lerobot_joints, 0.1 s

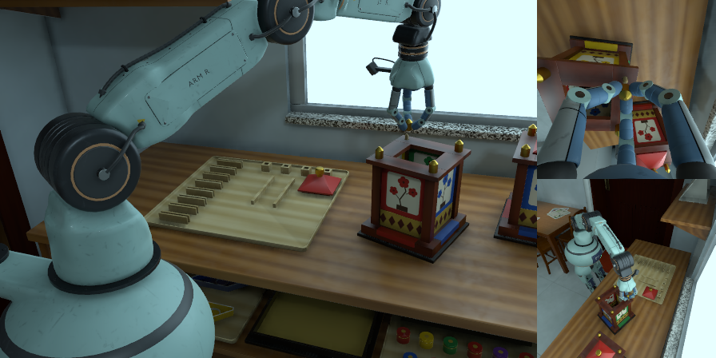R joints 33 57 43 4 74 9, 592 -369 233, 7 0 -100, 73 -68 5, 11, tips 0 -15 147, 11 6 146, -12 6 146. Torso joints 322. Base. Camera -532 -498 660, 82 35 -45, 36 -93 -6
{"j1.pos": 32.9, "j2.pos": 56.5, "j3.pos": 43.3, "j4.pos": 4.4, "j5.pos": 73.7, "j6.pos": 9.0, "grip.pos": 8, "thumb_x.pos": 0.0, "thumb_y.pos": -15.2, "thumb_z.pos": 146.7, "index_x.pos": 10.6, "index_y.pos": 6.3, "index_z.pos": 146.2, "middle_x.pos": -11.7, "middle_y.pos": 6.2, "middle_z.pos": 145.9, "t1.pos": 321.5, "forward.pos": 0.0, "left.pos": 0.0, "turn_left.pos": 0.0}

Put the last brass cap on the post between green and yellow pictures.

{"j1.pos": 33.0, "j2.pos": 57.5, "j3.pos": 41.7, "j4.pos": 4.9, "j5.pos": 74.8, "j6.pos": 8.8, "grip.pos": 0, "thumb_x.pos": 0.0, "thumb_y.pos": -6.9, "thumb_z.pos": 142.5, "index_x.pos": 2.6, "index_y.pos": 0.3, "index_z.pos": 142.2, "middle_x.pos": -3.5, "middle_y.pos": 1.2, "middle_z.pos": 141.8, "t1.pos": 321.5, "forward.pos": 0.0, "left.pos": 0.0, "turn_left.pos": 0.0}
